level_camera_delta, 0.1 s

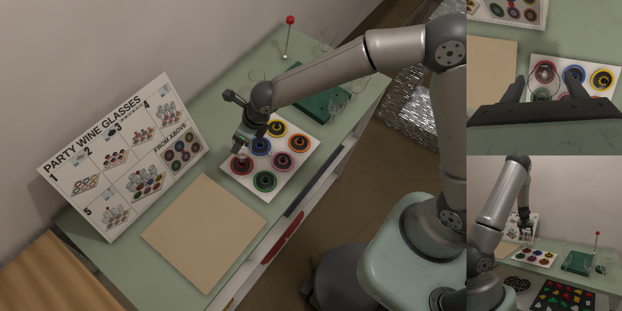R 18 824 563, -25 96 13, 46 0 89, 72. Camera 976, -1 85 53, 100 1 0

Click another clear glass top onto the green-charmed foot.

R503461514500503500504
